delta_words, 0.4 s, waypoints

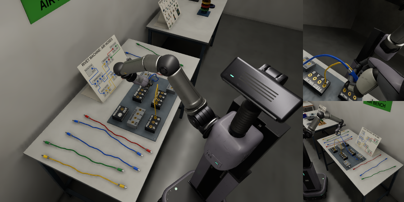R 7 837 839, 25 90 36, 91 -9 -40, 2, tips 17 28 89, 16 47 91, 6 37 52, -8 36 47. Base. Camera 1118, 3 76 65, 100 -4 0

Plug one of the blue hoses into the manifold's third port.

R right 35 up 43 away 18 tipnear 12 ccw 16 tipright 1 close 2t500512495i502490494m500500500r500500500 B500500500
